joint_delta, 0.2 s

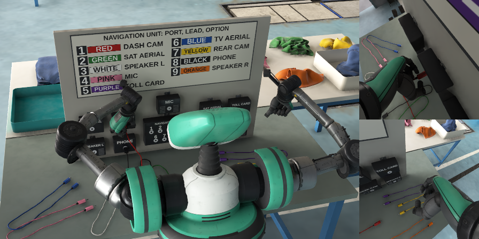R joints 122 91 -86 117 -97 91 -97, 459 -388 263, 11 40 -91, 62 -74 -26, 12, tips 17 28 106, 18 66 107, 6 43 75, -10 40 66, -21 39 60. L joints 121 40 -106 92 -93 87 -34, 598 167 179, 27 -42 -87, -5 -91 42, 11, tips 17 -28 106, 17 -65 108, 7 -43 69, -10 -42 60, -22 -40 55. Torso joints 204. Base. Camera -889 367 1272, 79 -23 -57, -25 -97 3

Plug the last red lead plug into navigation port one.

R500500500501500500500501t500499500i500500499m500500500r500501500l500500500 L504510498523490497523498t500499500i500500500m500500504r500502504l500500503 B500500500
